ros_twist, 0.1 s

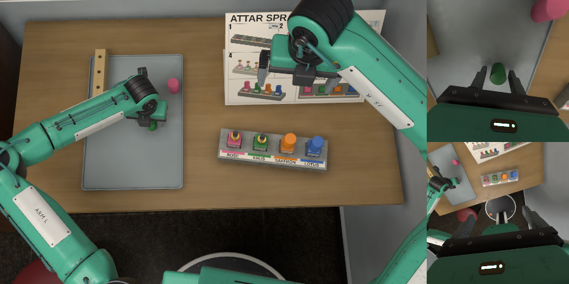R 490 -45 562, 0 1 -100, 0 -100 -1, 110. L 578 298 34, 0 1 -100, 2 -100 -1, 50. Base. Camera 101 60 1344, 32 3 -95, 11 -99 0

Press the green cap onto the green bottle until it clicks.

right_twist: {linear: {x: 0.000, y: 0.000, z: 0.000}, angular: {x: 0.00, y: 0.00, z: 0.00}}
right_gripper: {position: 0.110}
left_twist: {linear: {x: 0.000, y: 0.000, z: 0.000}, angular: {x: 0.00, y: 0.00, z: 0.00}}
left_gripper: {position: 0.050}
cmd_vel: {linear: {x: 0.000, y: 0.000}, angular: {z: 0.00}}
